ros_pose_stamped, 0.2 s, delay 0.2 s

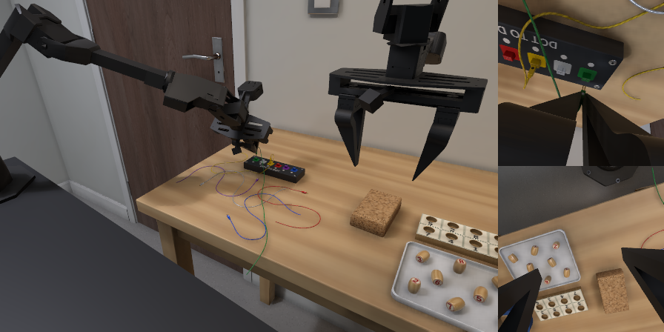R 340 -276 207, 0 -1 -100, -3 100 -1, 66. L 551 86 53, 63 3 -77, -8 100 -2, 3. Camera -28 -357 383, 69 55 -46, 61 -79 -2
right_pose: {position: {x: 0.3396, y: -0.2756, z: 0.2070}, orientation: {x: -0.014, y: 1.000, z: -0.006, w: 0.001}}
right_gripper: {position: 0.0660}
left_pose: {position: {x: 0.5510, y: 0.0863, z: 0.0531}, orientation: {x: -0.041, y: 0.941, z: 0.003, w: 0.335}}
left_gripper: {position: 0.0028}

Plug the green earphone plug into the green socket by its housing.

right_pose: {position: {x: 0.3396, y: -0.2755, z: 0.2068}, orientation: {x: -0.015, y: 1.000, z: -0.006, w: 0.001}}
left_pose: {position: {x: 0.5502, y: 0.0847, z: 0.0522}, orientation: {x: -0.041, y: 0.942, z: 0.000, w: 0.332}}
left_gripper: {position: 0.0000}
